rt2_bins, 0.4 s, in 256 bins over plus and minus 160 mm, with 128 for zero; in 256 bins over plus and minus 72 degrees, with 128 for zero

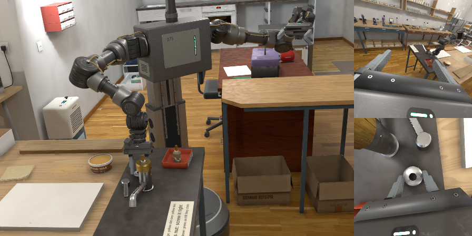R 498 -450 23, 24 -18 -95, -60 -80 0, 49. L 534 343 450, 44 -88 -17, -90 -44 -4, 110. Base. Camera 1802 -944 800, -82 43 -37, 49 87 -8

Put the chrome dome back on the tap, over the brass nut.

0 137 126 191 128 128 137 165 128 128 128 128 128 128 0 128 128 128
